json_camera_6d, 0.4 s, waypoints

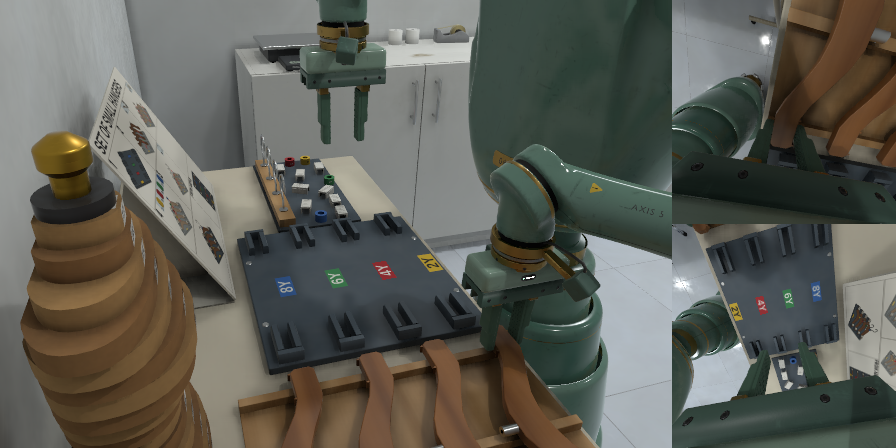R 10 -133 774, 0 87 49, -96 13 -24, 40. L 211 142 673, -1 87 49, -96 13 -25, 29. Base. Camera 487, 0 -87 -49
{"right": {"position": [0.010, -0.133, 0.774], "rotation": [0.272, 0.466, -0.842, -0.962, 0.134, -0.237], "gripper": 0.040}, "left": {"position": [0.211, 0.142, 0.673], "rotation": [0.282, 0.474, -0.834, -0.959, 0.132, -0.250], "gripper": 0.029}, "base": [0.000, 0.000, 0.000]}

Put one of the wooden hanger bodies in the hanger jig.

{"right": {"position": [0.001, -0.116, 0.742], "rotation": [0.279, 0.461, -0.843, -0.960, 0.130, -0.246], "gripper": 0.040}, "left": {"position": [0.188, 0.113, 0.655], "rotation": [0.273, 0.469, -0.840, -0.947, -0.023, -0.321], "gripper": 0.020}, "base": [0.000, 0.000, 0.000]}
